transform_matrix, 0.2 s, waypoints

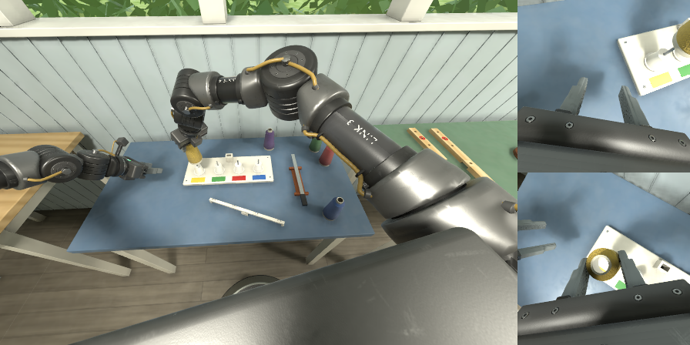R 664 118 182, 41 27 -87, 55 -84 0, 45. L 665 288 93, 48 -43 -76, -66 -75 0, 50. Base. Head -14 52. Camera 124 -17 638, 60 -15 -79, -25 -97 0
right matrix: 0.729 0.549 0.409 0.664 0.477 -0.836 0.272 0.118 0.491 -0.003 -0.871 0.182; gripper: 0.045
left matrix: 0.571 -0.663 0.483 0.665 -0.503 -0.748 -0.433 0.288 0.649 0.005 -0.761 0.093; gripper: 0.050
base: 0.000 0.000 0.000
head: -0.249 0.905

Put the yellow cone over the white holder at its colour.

right matrix: 0.722 0.554 0.414 0.668 0.480 -0.832 0.276 0.124 0.497 -0.001 -0.867 0.178; gripper: 0.033
left matrix: 0.571 -0.663 0.484 0.665 -0.504 -0.749 -0.431 0.287 0.648 0.003 -0.761 0.094
base: 0.000 0.000 -0.001
